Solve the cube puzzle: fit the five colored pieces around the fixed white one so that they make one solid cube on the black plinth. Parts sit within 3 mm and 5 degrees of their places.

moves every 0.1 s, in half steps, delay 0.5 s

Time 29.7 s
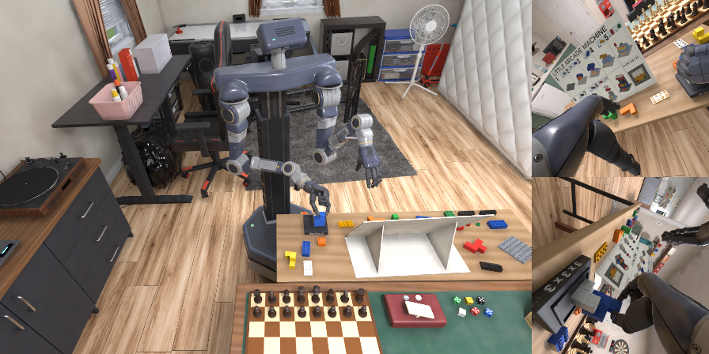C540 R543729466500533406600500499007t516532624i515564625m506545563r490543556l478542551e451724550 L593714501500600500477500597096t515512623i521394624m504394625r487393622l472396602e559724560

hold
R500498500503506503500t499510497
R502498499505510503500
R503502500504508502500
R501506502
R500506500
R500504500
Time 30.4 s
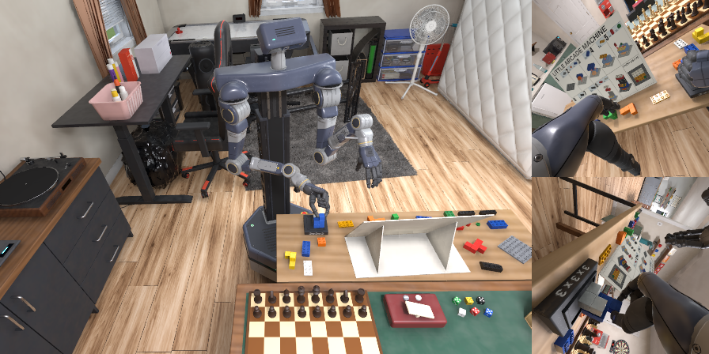C540 R543732466500533406600500500007t516532624i515564625m506545563r490543556l478542551e450724550 L593714501500600500477500597096t515512623i521394624m504394625r487393622l472396602e559724560

R500502500
R498502501
hold
hold
hold
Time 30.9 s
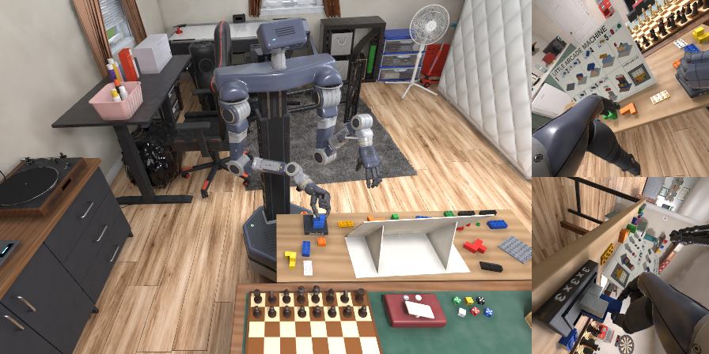C540 R543733466494536407600502494007t515532624i515564625m506545563r490543556l478542551e452724549 L593714501500600500477500597096t515512623i521394624m504394625r487393622l472396602e559724560

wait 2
Rt501505499i501495499
Rt500499500i500499500
Rt500498500i500501500
Rt500498500i500503500
Rt500497500i500504500
Rt500498500
Ri500499500
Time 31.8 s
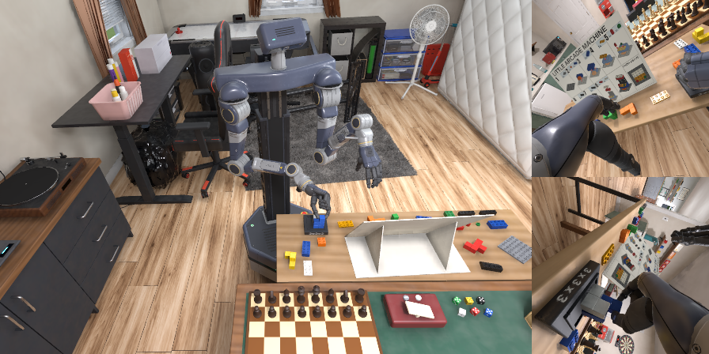C540 R543734466494536407600502494007t515532624i516564625m506545563r490543556l478542551e452724549 L593714501500600500477500597096t515512623i521394624m504394625r487393622l472396602e559724560

Rt500497500i500499500m500499502r500499502l500499501
R500494503m500499506r500497503l500499504
R500484503i500501500m500498507r500498506l500499503
R500474503m500500506r500499504l501499505
R500464500i499501500m500500505r500500503l501500503
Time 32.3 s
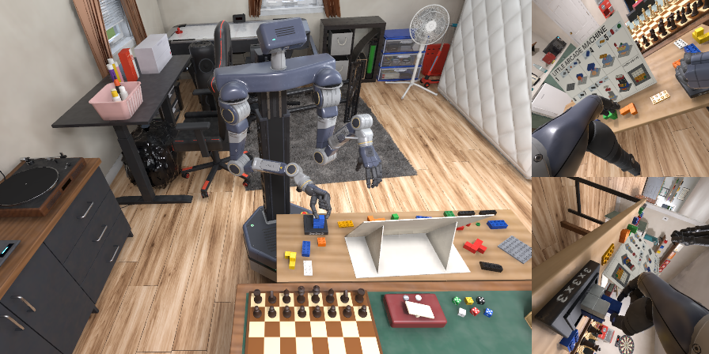C540 R543734466494536407600502494013t515528624i515568625m506545563r490543556l478542551e452724549 L593714501500600500477500597096t515512623i521394624m504394625r487393622l472396602e559724560

R500464500m500501503r500500502l500500503
R498472501m500500502r500500502l500500502
R498484501m500500502r500500502
R498492501r500500502
Rr500500502l501500501
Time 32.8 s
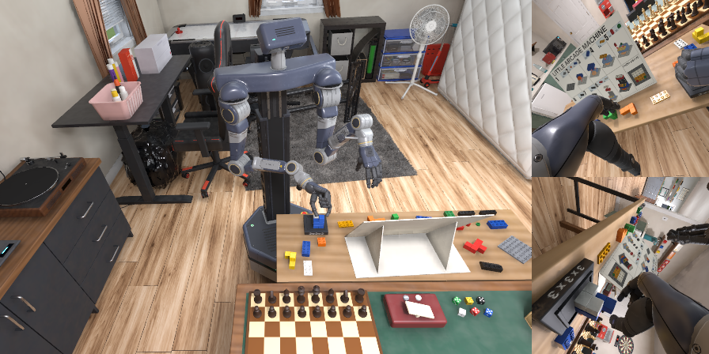C540 R544730466494536407600502494015t515525624i516568625m507543571r490540562l478540556e453724548 L593714501500600500477500597096t515512623i521394624m504394625r487393622l472396602e559724560

hold
Rl500499501
Rl500499501 Lm500501500
Li498500500m500515500r500508501l500501501
Li496500500m500547485r500538496l502520507
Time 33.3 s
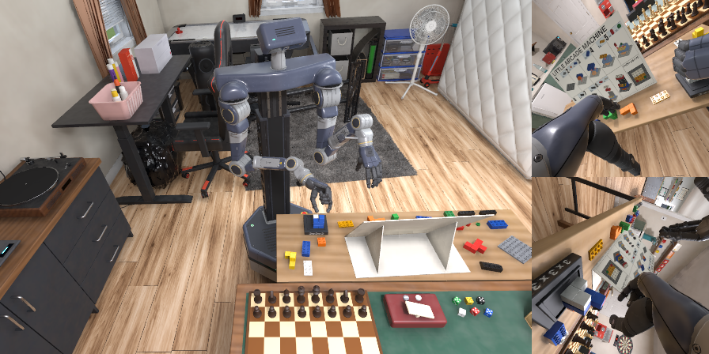C540 R544725466494536407600502494016t515525624i515569625m507543574r490540565l478540558e454724547 L593714501500600500477500597096t515512623i521394624m504394625r487393622l472396602e559724560

Li495500500m501554465r502562471l505552498
Lm502540454r502552451l507561471
Li498500500m502516466r503524452l505539452
Ll502512465
Ll500500484
Lm500500498
R494498502502502499500 L505502496t500492501i500508501m500500499l500499497
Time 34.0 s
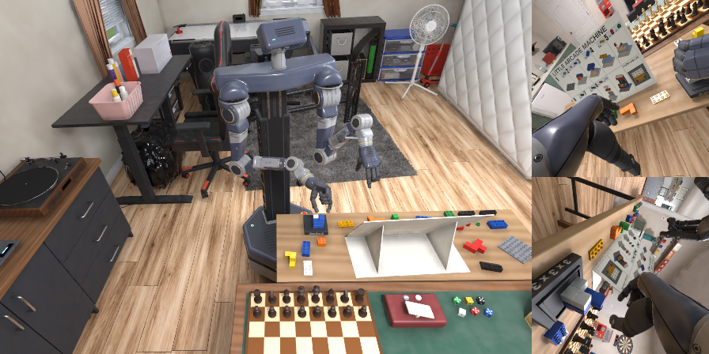C540 R544725466494536407600502494016t515525624i515569625m507543574r490540566l479539560e454724547 L593714501500600500477500597080t515512623i517394624m504440609r487436614l474422609e559724560

R484496503505506496500 L514508486500502497500t500488502i500511502
R473494502508510494500 L527516470501504492500t500487501i500513501
R459492500511516488500 L541524456503504487500t500488500i500513500
R449490501516520484500 L552532444501506486500t500490500i500511500
R440490503520522483500 L561536436502506483500t500489500i500511500
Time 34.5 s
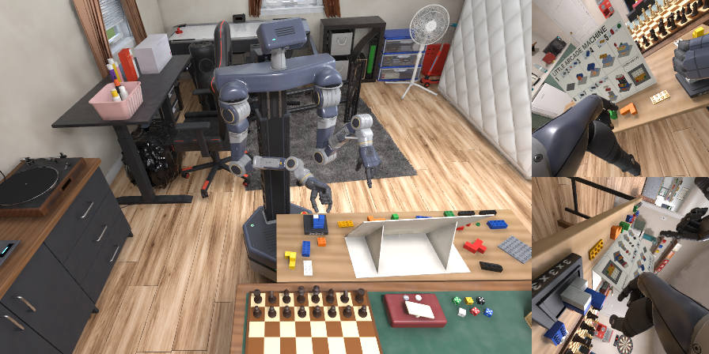C540 R544725466494536407600502494016t515525624i515569625m507543574r490540566l479539560e454724547 L593714501500600500477500597072t515512623i515395624m506456575r490460567l478462562e559724560

R437488503522524482500 L566538432503506482500t500489500i500512500
R436488501522524482500 L566540430500508482500t500490500i500512500
R436488501520524483500 L561538436500508482500t500491500i500505500
R434488502520526483500 L554536445500504484500t500502500
R434486502522526482500 L538532461500504490500t500494498i500510498m500500499r500500498l501500499
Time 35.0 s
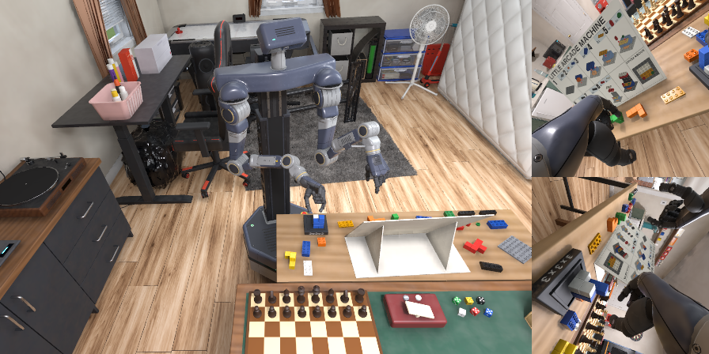C540 R536724466488543411599496485016t515525624i515569625m507543574r490540566l479539560e451724550 L600718493506600502480499598046t515495625i515413625m506456574r490460566l478461560e561723556

R434488502522524482500 L520530481499502493500t500497500i500502500m499500500r500500499l501500500
R436488501520524483500 L508522494t500493499i500505499m500500499
R433488501520526483500 Lt501486497i502511497m500500497r500499498l500500498
R433488501522524482500 Lt499500500i500498500m500500501r500500501l500501500
R433490501522524482500 Lt500504501m500500502l500500501
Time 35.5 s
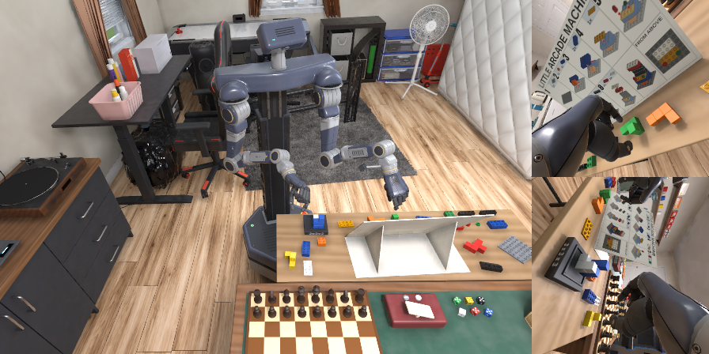C540 R519722467478563425591485461016t515525624i515569625m507543574r490540566l479539560e447723554 L619729475522598504487499599024t515480625i515427626m506456574r490460566l478461560e565720547

R435490499520524483500 Li498492502l500500501
R435488499520524483500 Lt500503501
R433488501522526482500
R433490501522526482500
R433490501520524483500
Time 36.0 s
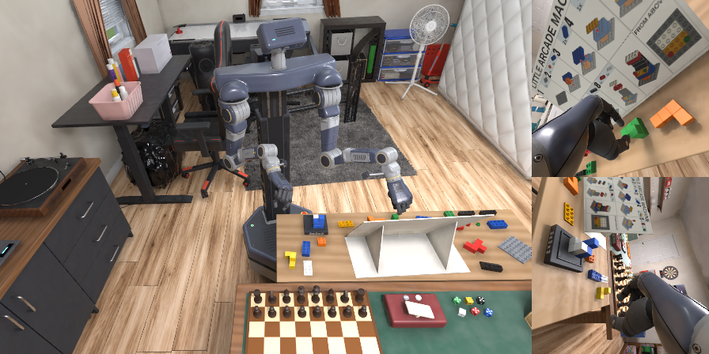C540 R499719468476582447574481436016t515525624i515569625m507543574r490540566l479539560e446723557 L623735471526597503488500599008t516470623i517438623m506456572r490460565l479461559e566720547

R433490501520524483500
R430490500522524482500
R430490500522524482500
R438492500520522483500
R446492501517520486500
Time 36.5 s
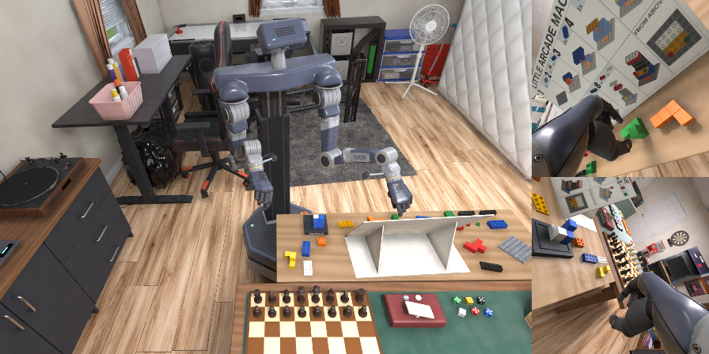C540 R481717468481594470554484417016t515525624i515569625m507543574r490540566l479539560e451724556 L623735471526597503488500599020t515477625i515429625m506456574r490460566l479461560e566720547

R457494502514516489500e523494452
R468496503509512492500
R483496501506506498500
R491498502 L498500501
R498500501500500500500
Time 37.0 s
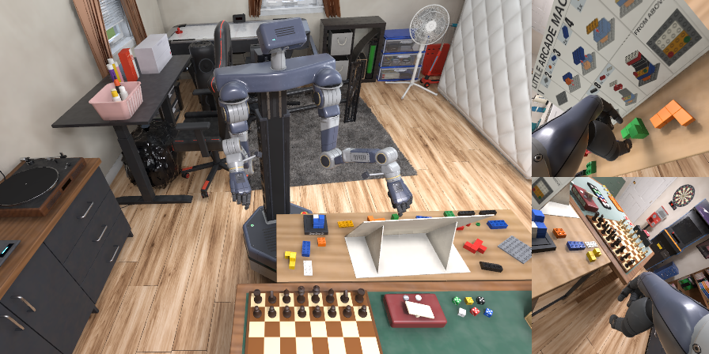C540 R463715469494600492532495405016t515525624i515569625m507543574r490540566l479539560e460724544 L623735471526597503488500599020t515477625i515429625m506456574r490460566l479461560e566720547

hold
hold
hold
hold
L500498503
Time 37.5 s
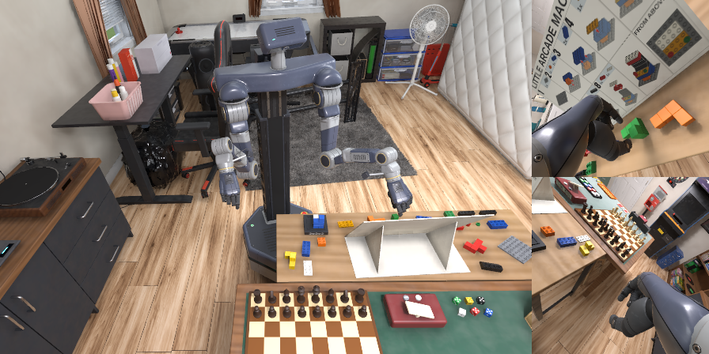C540 R456714469500600501523501403016t515525624i515569625m507543574r490540566l479539560e463723536 L623735471526597503488500599020t515477625i515429625m506456574r490460566l479461560e565720547

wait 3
L500508503
L500520503
L498530501
L498532501
L498526501
L500520503
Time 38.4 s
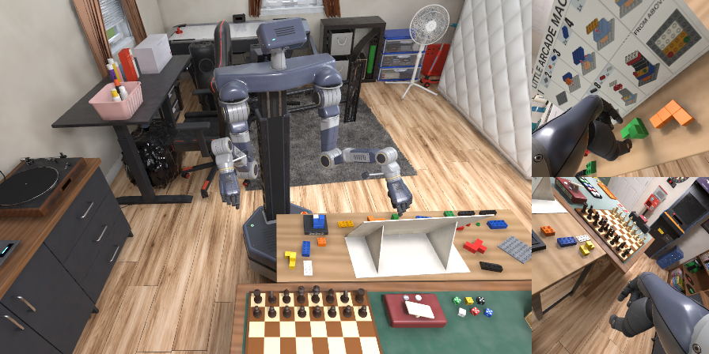C540 R456714469500600500523500403016t515525624i515569625m507543574r490540566l479539560e463723536 L623735471526597503488500599020t515477625i515429625m506456574r490460566l479461560e565720547

L500512503
hold
hold
hold
hold
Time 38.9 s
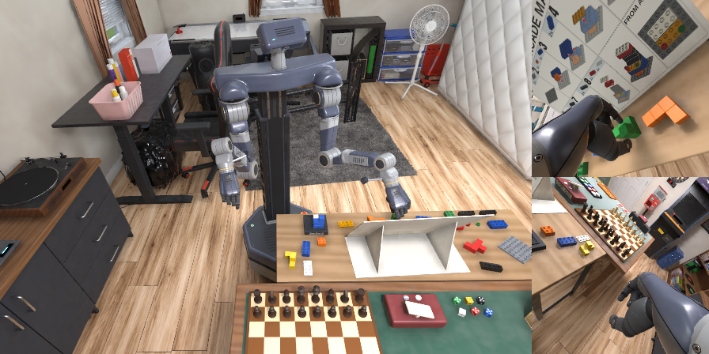C540 R456714469500600500523500403016t515525624i515569625m507543574r490540566l479539560e463723536 L623743471526597503488500599020t515477625i515429625m506456574r490460566l479461560e564721550

Lt500493500i500506500
hold
Lt500493500i500506500
Lt500495500i501506500
Lt500495500i501506500
Lt500497499i500504499
Lt501493497i501507497m500500498r500500498l500500499
Lt501488496i502511496m500500497r500500497l501500497
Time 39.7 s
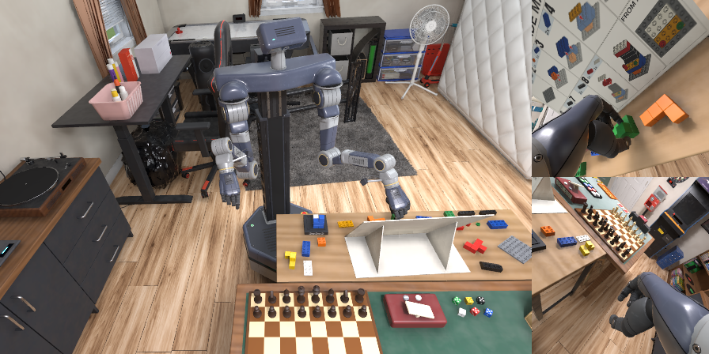C540 R456714469500600500523500403016t515525624i515569625m507543574r490540566l479539560e463723536 L623744471526597503488500599011t515472625i515434626m506456574r490460566l479461560e564721551

L498490501m500500497
L498476501i501511497m500500497r500500497l501499497
L498460501m500500497r500500497
L500446503m500500497r500500497l500500498
L500446503m500500497r500500497l500500498
L498458501
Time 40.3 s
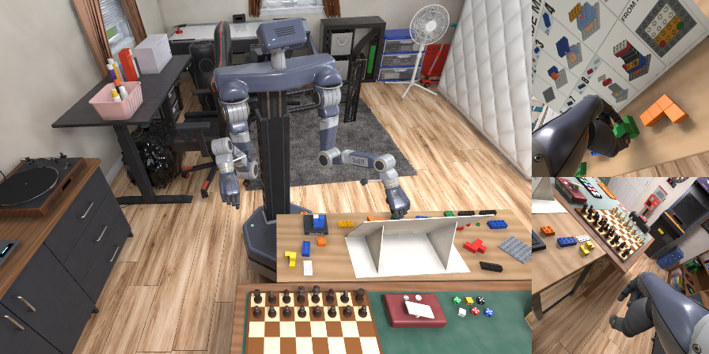C540 R456714469500600500523500403016t515525624i515569625m507543574r490540566l479539560e463723536 L623744471526597503488500599008t515469624i516437625m506456573r490460565l479461558e564721551

L500474500m500500497r500499497l500499498
hold
Lm500500497l500499498
Lr499499499
hold
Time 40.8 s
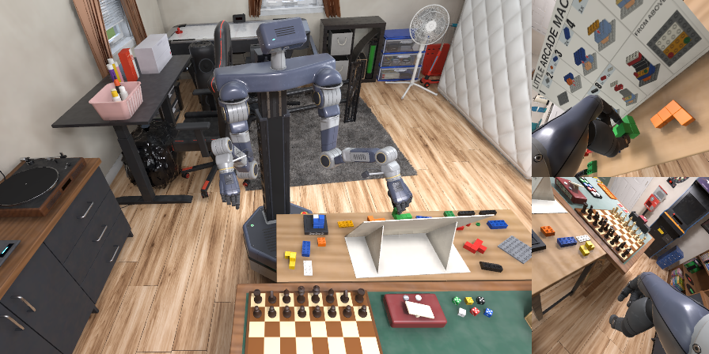C540 R456714469500600500523500403016t515525624i515569625m507543574r490540566l479539560e463723536 L623733471526597503488500599007t515469624i515437625m506456568r491460560l479460554e566720547

Lm500499499r499499499l500499499
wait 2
L491492502500506500500r500499499
L483484504500512500500
L473474504498520501500
L463468505498526501500
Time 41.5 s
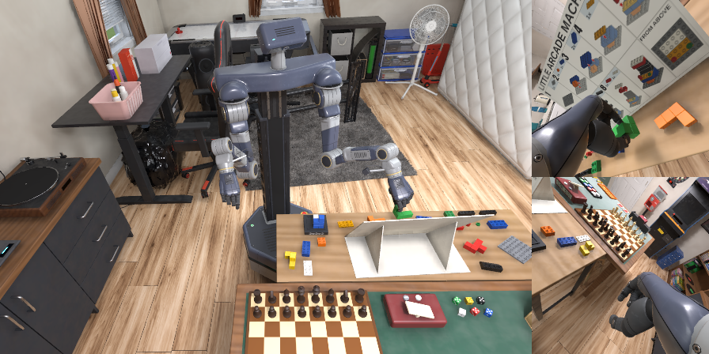C540 R456714469500600500523500403016t515525624i515569625m507543574r490540566l479539560e463723536 L623730471526597503488500599008t515469624i515437625m507455563r490458556l478458551e567719545

L454462504500530500500
L450458505500534500500
L448456506498536501500
L448458506500536503500
R500498503 L447462505500536503500
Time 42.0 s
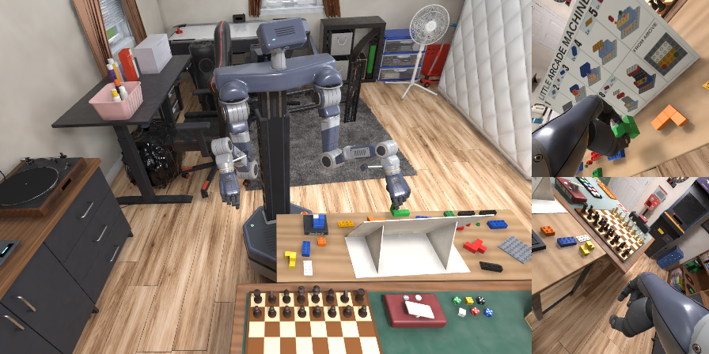C540 R456714469500600500523500403016t515525624i515569625m507543574r490540566l479539560e463723536 L618726471525597500499500600008t515469624i515437625m507455563r490458556l478458551e567719545

L445464506498536501500
L443470506500536500500
L441476507501536502500
L438484507500536503500
L437492505498534501500
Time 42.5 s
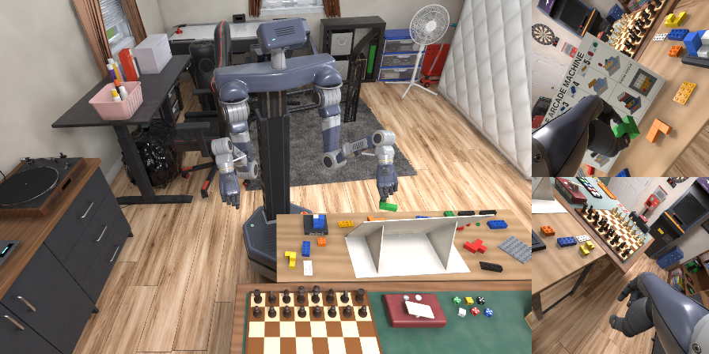C540 R456714469500600500523500403016t515525624i515569625m507543574r490540566l479539560e463723536 L606716472524597492528501596008t515469624i515437625m507455563r490458556l478458551e568718542

L435496507500534500500
L433498506500536500500e485500497
L433500506498536501500
L434500505498536501500
L435504507500536500500
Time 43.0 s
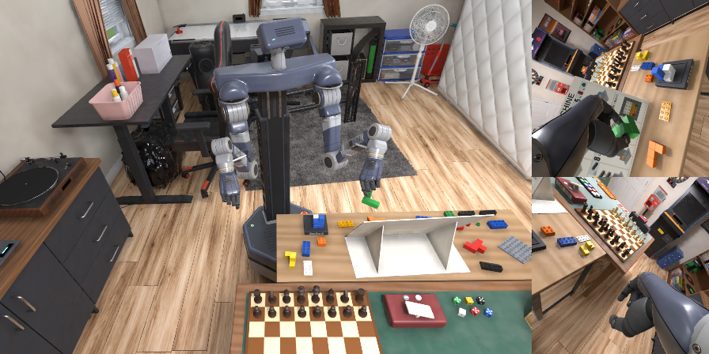C540 R456714469500600500523500403016t515525624i515569625m507543574r490540566l479539560e463723536 L590709473519597484559502581008t515469624i515437625m507455563r490458556l478458551e569717539

L435508507500536500500
L438514507498534501500
L438518507498534501500
L440520506497536500500
L439522504499536498500
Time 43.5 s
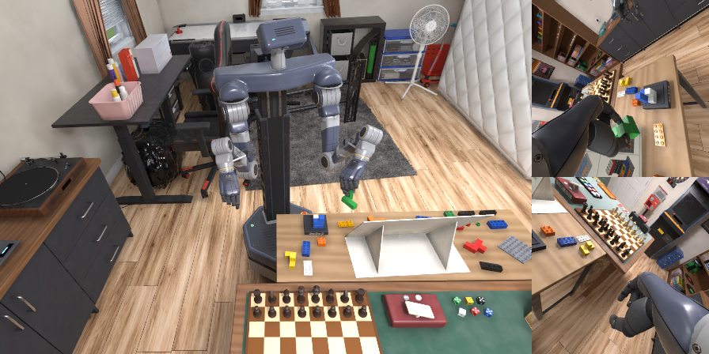C540 R456714469500600500523500403016t515525624i515569625m507543574r490540566l479539560e463723536 L571709474513597477583502556008t515469624i515437625m507455563r490458556l478458551e565717539

L440524506500536500500
L443526506498534501500
L450530505497530500500
L460532505499524498500
L477530503500514500500
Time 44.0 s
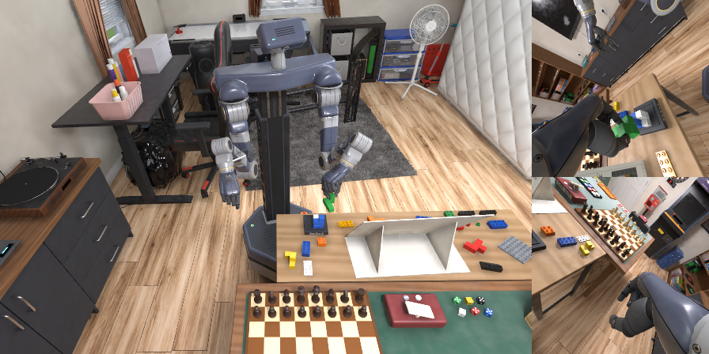C540 R456714469500600500523500403016t515525624i515569625m507543574r490540566l479539560e463723536 L552714475504596473598502522008t515469624i515437625m507455563r490458556l478458551e563718541

L493526504
L500516503
L501504502498500501500
hold
hold
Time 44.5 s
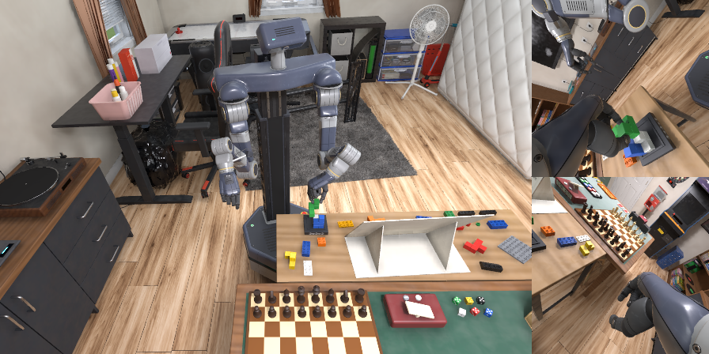C540 R456714469500600500523500403016t515525624i515569625m507543574r490540566l479539560e463723536 L538722476498596472600501494008t515469624i515437625m507455563r490458556l478458551e561719543

hold
L501504502
L503510500
L503514500
L500516500
L500516503
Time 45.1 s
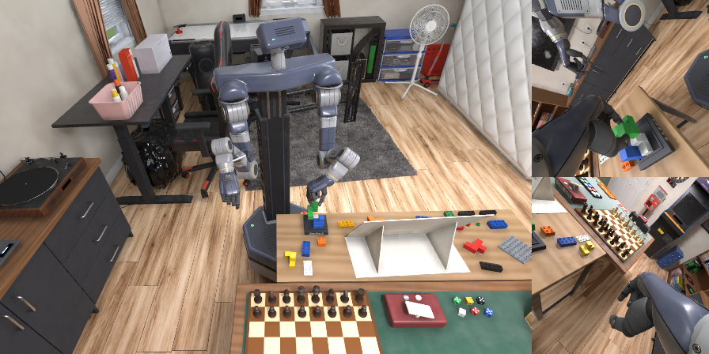C540 R456714469500600500523500403016t515525624i515569625m507543574r490540566l479539560e463723536 L538725476496596472600502493008t515469624i515437625m507455563r490458556l478458551e561720545

L500516503
L500514503
L500514503
L500516503
L501518502
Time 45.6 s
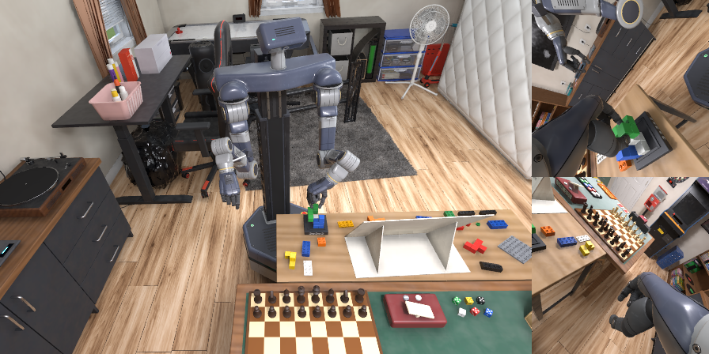C540 R456714469500600500523500403016t515525624i515569625m507543574r490540566l479539560e463723536 L538729475496596472600502493008t515469624i515437625m507455563r490458556l478458551e561720546

L503520497500498500500
L505522496502496499500
L504514499
hold
hold
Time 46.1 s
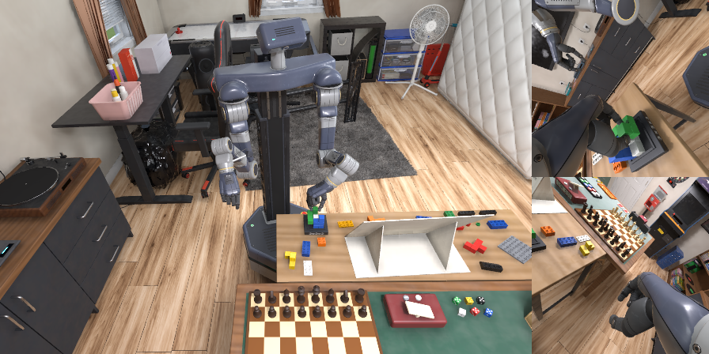C540 R456714469500600500523500403016t515525624i515569625m507543574r490540566l479539560e463723536 L538733475496596472600502493008t515469624i515437625m507455563r490458556l478458551e560721549

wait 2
L500498500497498500500
L500500500
L500504500497498500500
L500508500
L501508502
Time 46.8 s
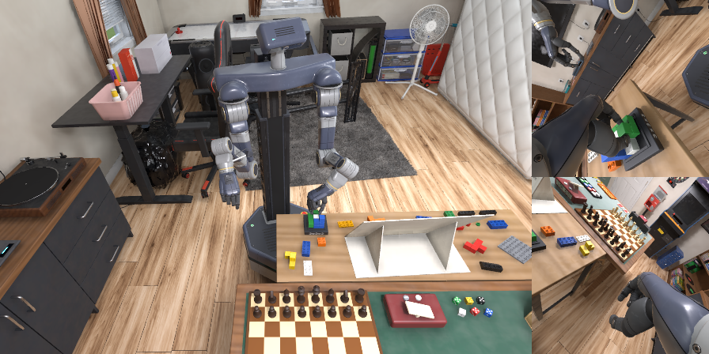C540 R456714469500600500523500403016t515525624i515569625m507543574r490540566l479539560e463723536 L539737475497596473600501495008t515469624i515437625m507455563r490458556l478458551e560721551

L500506503
hold
L500502503
hold
hold
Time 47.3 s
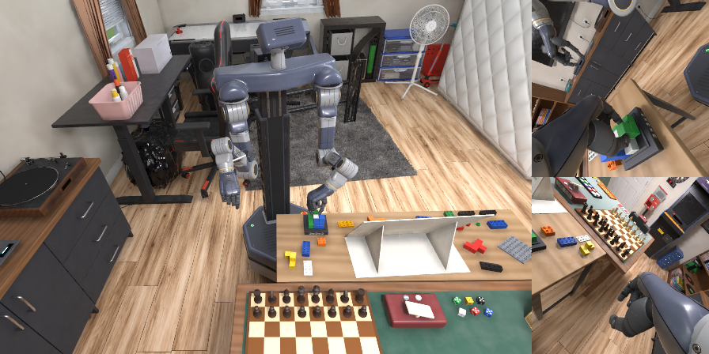C540 R456714469500600500523500403016t515525624i515569625m507543574r490540566l479539560e463723536 L539738475498596471600501496008t515469624i515437625m507455563r490458556l478458551e560722552

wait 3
Lt501494499i501506499
Lt501500500i500501500
Lt500501500i500499500
Lt500503500i500497500
Lt500504500i500496500
Lt500504500i500495500m500500502r500501502l500501501
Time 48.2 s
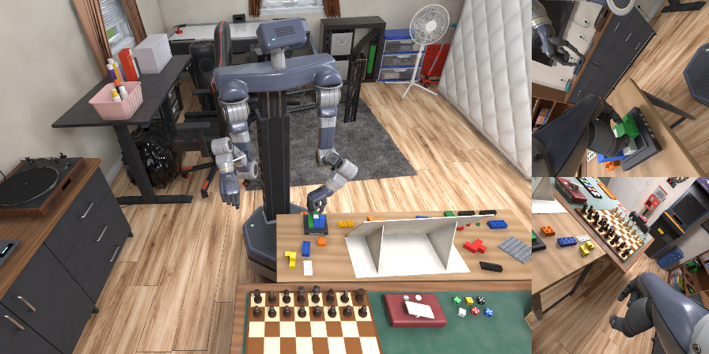C540 R456714469500600500523500403016t515525624i515569625m507543574r490540566l479539560e463723536 L539739475498596471600501496008t515469624i515437625m507455563r490458556l478458551e560722553

Lm500499504r500502506l501503503
Li500499500m500502508r500501505l500501504
Lt500501500m500502508l500501503
Lm500501504r500500502l500499504
L500494500m500500502r500500502l501501504
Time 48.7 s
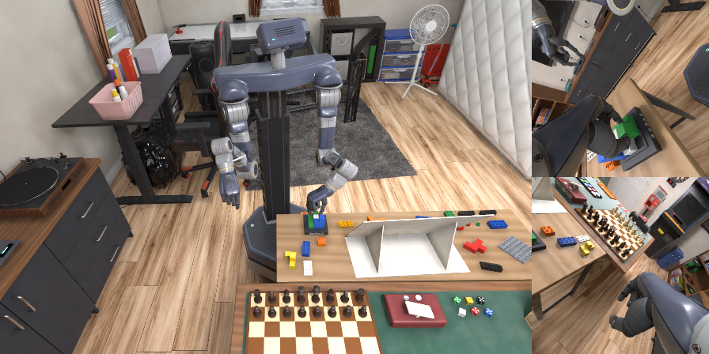C540 R456714469500600500523500403016t515525624i515569625m507543574r490540566l479539560e463723536 L539739475498596471600501496014t515473625i515433626m507455563r490458556l478458551e560722553

L500484503m500500502r500500502l501501504
L500474503r500500502
L500466503r500500502
L500466500r500500502
L501472502
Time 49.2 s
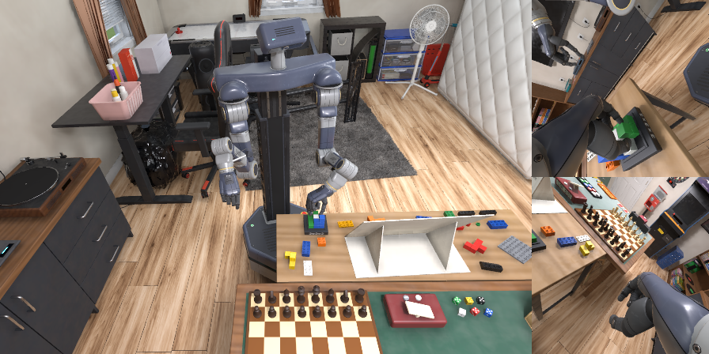C540 R456714469500600500523500403016t515525624i515569625m507543574r490540566l479539560e463723536 L539739475498596471600501496017t515475625i515431626m507457572r490459562l478460556e560722553

L500482503
hold
Lr500501501
hold
hold
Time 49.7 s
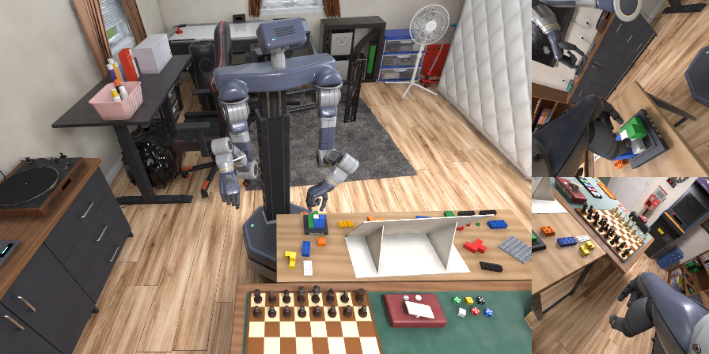C540 R456714469500600500523500403016t515525624i515569625m507543574r490540566l479539560e463723536 L538732475498596471600501496016t515475625i515431626m507457574r490459565l479461560e561721549

L514496501496500498500t500502500i500499500
L531494503492498499500
L551490505484496500500t500501500
L566488508479494499500
L583488509475494498500
L593490509472494497500
L597494508470492499500
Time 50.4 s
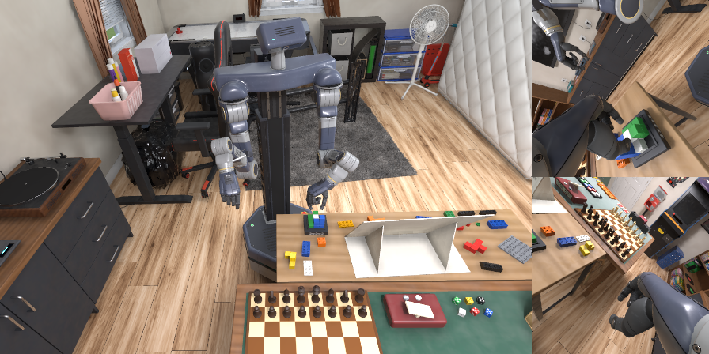C540 R456714469500600500523500403016t515525624i515569625m507543574r490540566l479539560e463723536 L540730475498595470600500496017t515476625i515431626m507457574r490460566l479461560e561721548

L599502507470492499500
L597510508469492497500
L596516506469492497500
L592530507471492496500
L586540507471492496500
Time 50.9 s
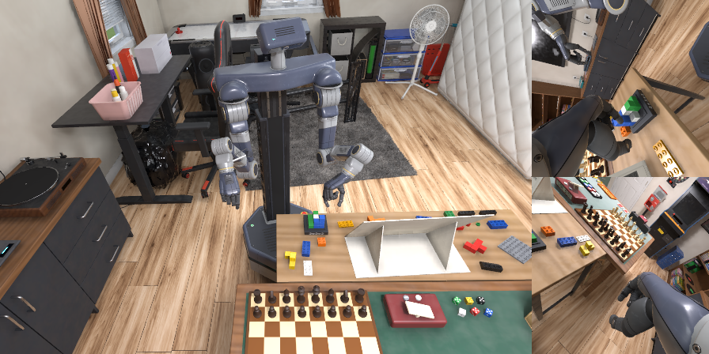C540 R456714469500600500523500403016t515525624i515569625m507543574r490540566l479539560e463723536 L559727476501587451600499501019t515477625i515430626m507457574r490460566l479461560e562722555

L570544507475494498500
L553542505480494498500
L531534503489496499500
L513526503496498498500
L501514502
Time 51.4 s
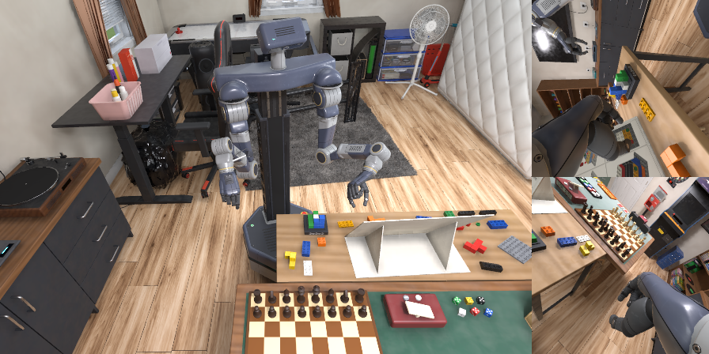C540 R456714469500600500523500403016t515525624i515569625m507543574r490540566l479539560e463723536 L584729476506571430600499509019t515477625i515430626m507457574r490460566l479461560e562723561

hold
hold
hold
hold
L498510501
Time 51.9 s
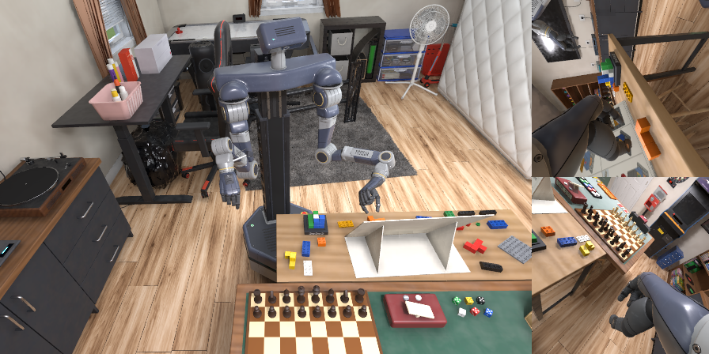C540 R456714469500600500523500403016t515525624i515569625m507543574r490540566l479539560e463723536 L599740477511557419599500513019t515477625i515430626m507457574r490460566l479461560e562724563

L500522503
L500528503
L500530503
L498526501
L498518501
L498510501
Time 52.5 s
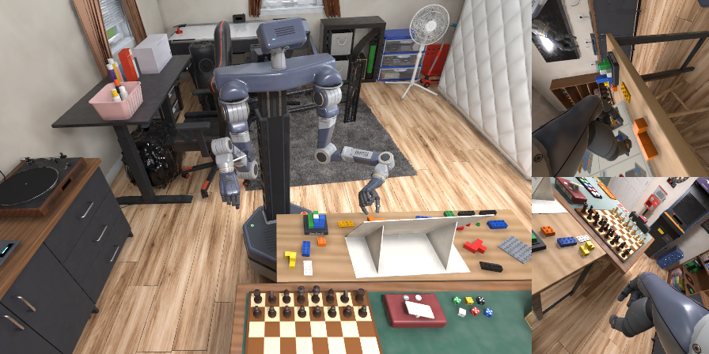C540 R456714469500600500523500403016t515525624i515569625m507543574r490540566l479539560e463723536 L599741477511557419599500514019t515477625i515430626m507457574r490460566l479461560e561724563

hold
hold
hold
hold
Lt500494500i500507500
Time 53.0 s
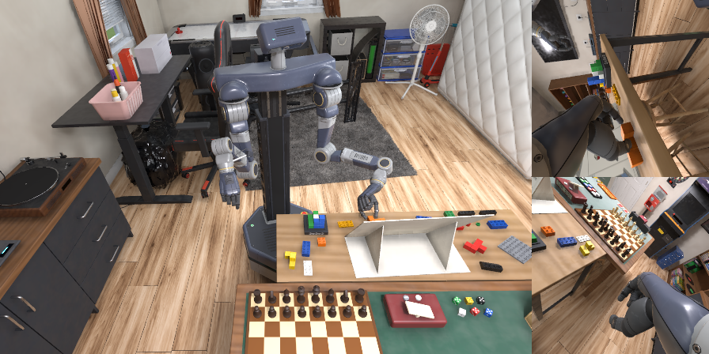C540 R456714469500600500523500403016t515525624i515569625m507543574r490540566l479539560e463723536 L599748477511557419599500514019t515477625i515430626m507457574r490460566l479461560e561724564

hold
Lt500494500i500507500
Lt500495500i501507500
Lt500498500i500503500
Lt501496499i501506498r500500499
Lt501491497i501510496m500500498r500500497l500500498
Lt501488496i502513495m500500497l501500497
